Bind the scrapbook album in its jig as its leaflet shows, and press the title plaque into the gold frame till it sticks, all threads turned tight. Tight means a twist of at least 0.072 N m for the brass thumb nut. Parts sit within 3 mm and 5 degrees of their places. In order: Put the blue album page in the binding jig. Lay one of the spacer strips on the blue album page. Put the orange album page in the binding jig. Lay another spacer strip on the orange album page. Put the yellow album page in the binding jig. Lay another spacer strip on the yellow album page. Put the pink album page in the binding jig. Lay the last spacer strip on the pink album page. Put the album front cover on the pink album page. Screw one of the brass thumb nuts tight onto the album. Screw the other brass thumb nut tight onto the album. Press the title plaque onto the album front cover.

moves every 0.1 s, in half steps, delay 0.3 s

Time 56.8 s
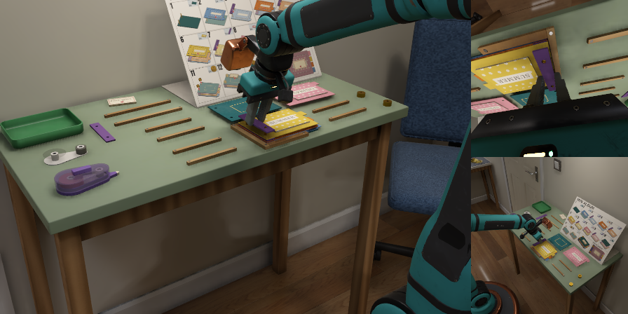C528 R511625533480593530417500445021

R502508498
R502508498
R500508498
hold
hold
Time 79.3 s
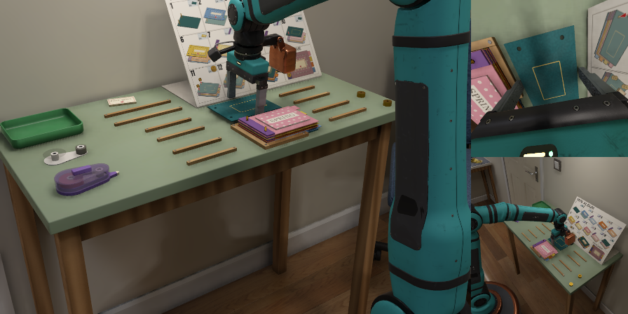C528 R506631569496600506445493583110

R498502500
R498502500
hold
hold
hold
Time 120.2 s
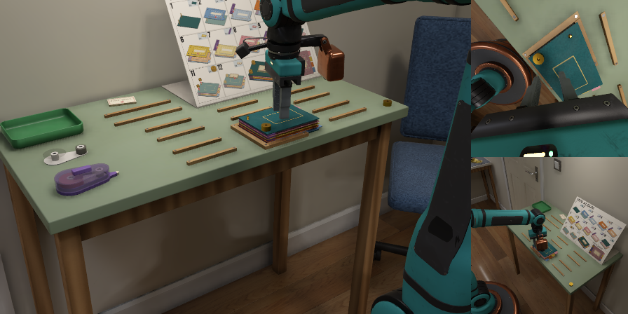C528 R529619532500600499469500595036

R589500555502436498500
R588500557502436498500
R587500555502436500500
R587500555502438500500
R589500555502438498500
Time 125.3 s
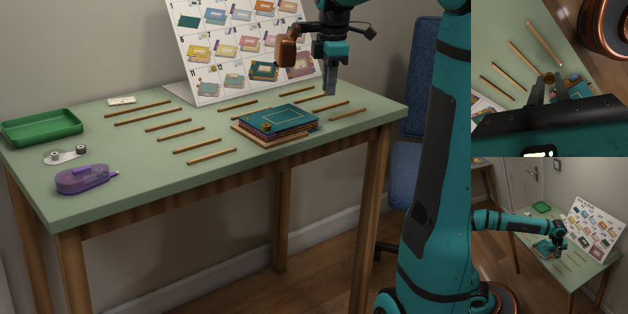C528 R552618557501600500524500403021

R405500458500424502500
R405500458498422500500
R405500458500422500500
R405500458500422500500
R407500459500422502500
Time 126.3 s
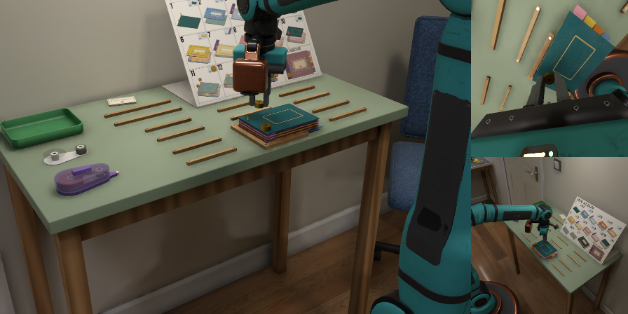C528 R511619540500600500599500486021

hold
hold
hold
hold
R502502498
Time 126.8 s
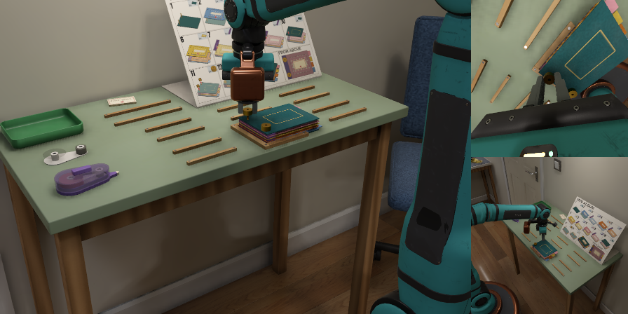C528 R507622539500600500600500495021

R502506498
R502510498
R502510498
R502508498
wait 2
R500498498500546500500
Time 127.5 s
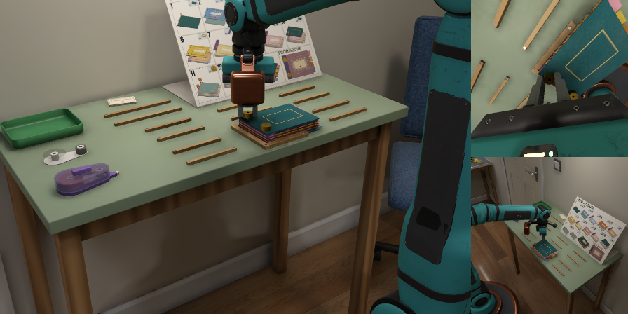C528 R507624539500600500600500495021

R500498500500594500500
R500498500500626500500
R500498500500630502500
R500498500500632502500
R500498500500632502500
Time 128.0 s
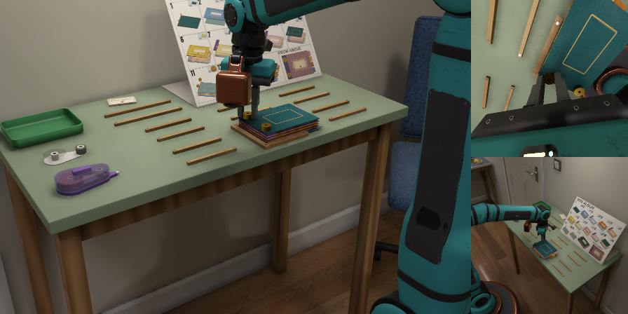C528 R507624539500600500587500451021

R500498500500632500500
R502498500500632500500
R502498500500632500500
R502498500500632500500
R502498500500632500500
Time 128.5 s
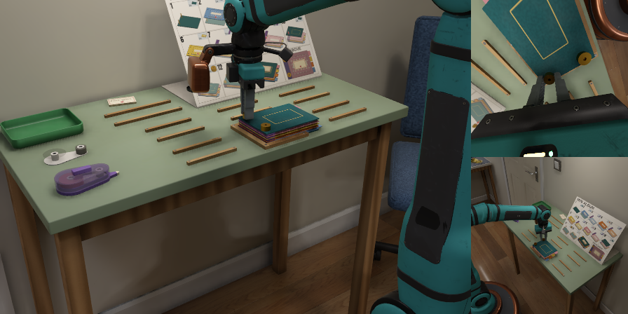C528 R507624539500600500502500400021

R502498498502632500500
R502498498502632500500
R502498498500632500500
R502498500500632500500
R502500500500632500500
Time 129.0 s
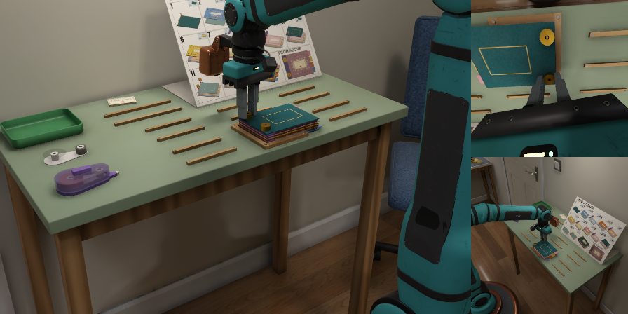C528 R507624539499600500415500448021

R502500498500632500500
R502500498500632500500
R502500498500632500500
R502500498498632500500
R502500498498632500500
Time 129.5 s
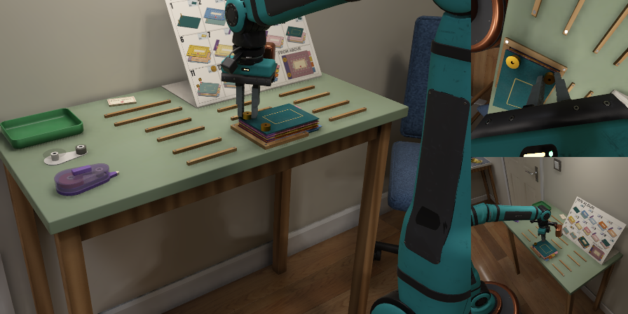C528 R507624539499600500412499548021

R502500498498632500500
R502500498498632498500
R502500496498632500500
R502500496498632500500
R502500496500624500500
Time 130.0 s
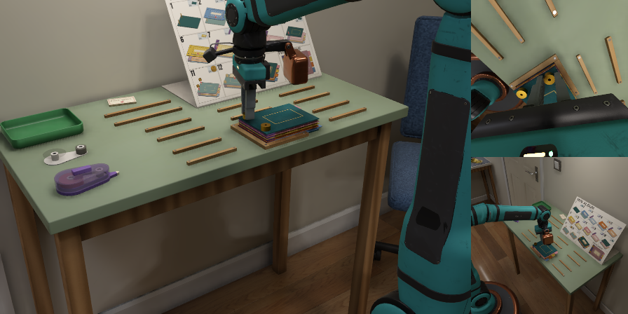C528 R507624539499600500497500600021

R502500498500586500500
R502500498498542500500
hold
hold
hold
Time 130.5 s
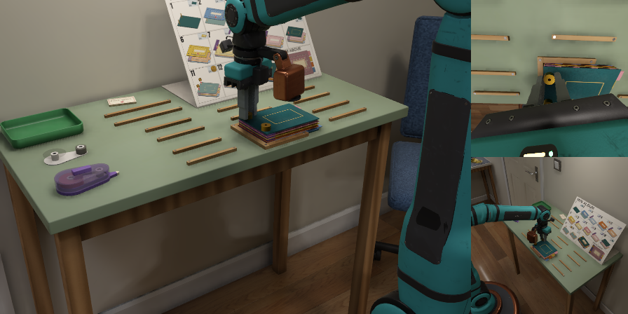C528 R507624539500600500570500572021

R500498498500500500500
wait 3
R500498500500454500510
R500498500500408500508
R500498500502378500500
R502498498502372500500
R502498498502372500500
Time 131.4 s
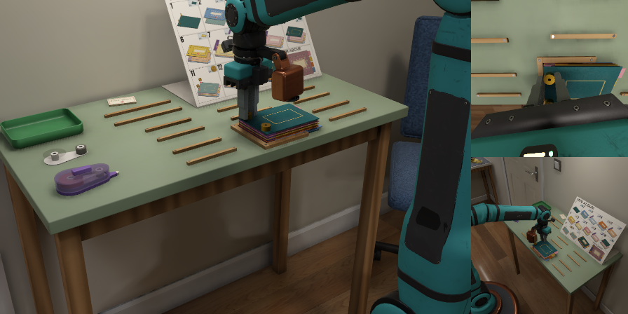C528 R507624539500600500559500581031

R500498498500370500500
R500498498500370500500
R500498498502372500500
R502498498502372500500
R502498498502372500500
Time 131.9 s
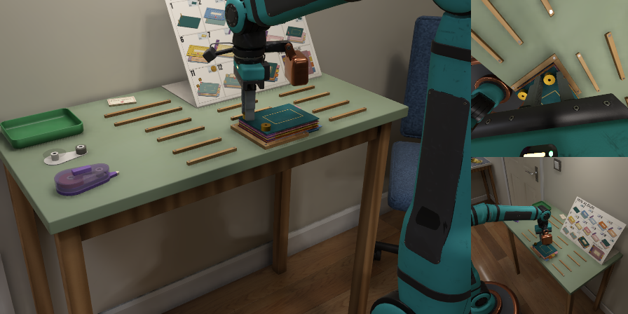C528 R507625539500600500463500593029

R502498498502372500500
R500498498500372500500
R500496498500372500500
R500498498500372500500
R502498498500372502500
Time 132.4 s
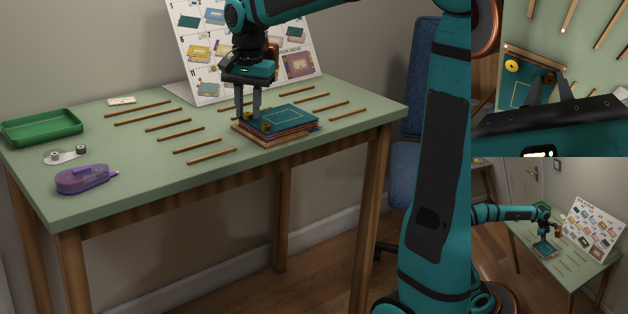C528 R507625539500600500402500517029

R502498498500372502500
R502496500500372502500
R500496498500372500500
R500498498500372500500
R500498498500372500500
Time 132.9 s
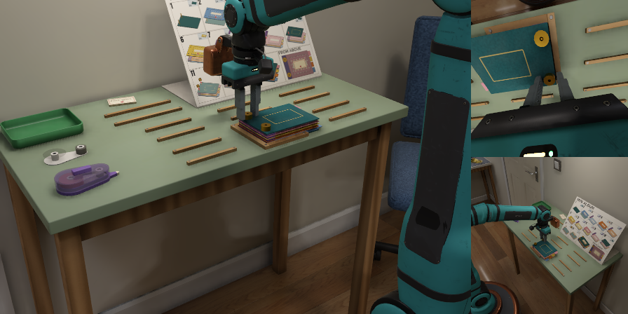C528 R507625539500600500433500425029

R502498500500372500500
R502498500500372500500
R502498498500370500500
R500498498500370500500
R500498498500372500500
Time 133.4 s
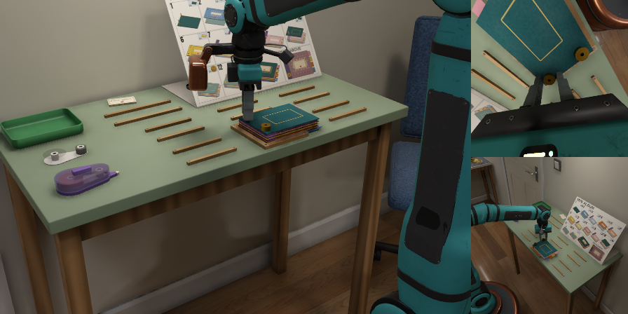C528 R507625539500600500528500404029

R500498498500372500500
R502498498500372500500
R502498498500372500500
R500498500500392500500
R500498500500434498500
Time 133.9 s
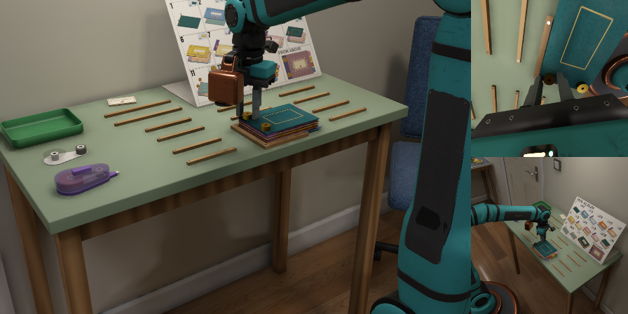C528 R507625539499600500596501474029

R500498498500494498485
R502498498500558500500
R502498498500602500500
R502498498500624500500
R502498498500630500500
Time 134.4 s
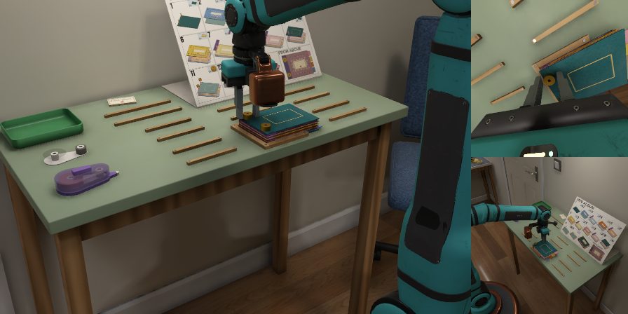C528 R507625539500600500597500526022

R502498498500630500492
R500498498500628500500
R500498498500628500500
R500498498500628500500
R502498498500628500500
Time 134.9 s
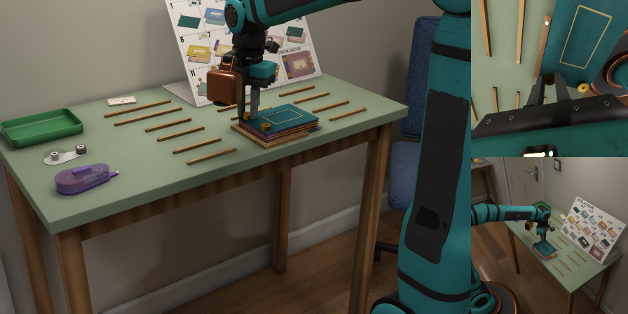C528 R507625539500600500576500435021

R502498498500628500500
R502498498500628500500
R502498498500628500500
R502498498500628500500
R500498498500630500500
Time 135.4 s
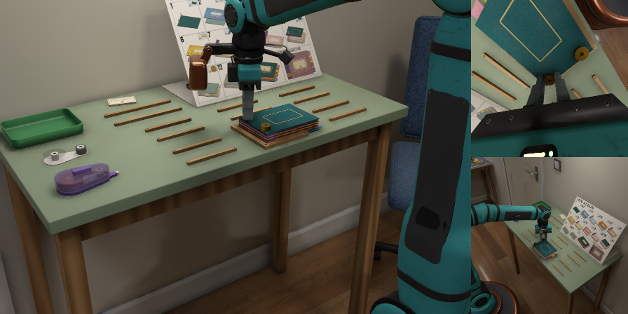C528 R507625539500600500485500401021

R500498498500630500500
R500498498500628500500
R502498498500628500500
R502498498500628500500
R502498498500628500500
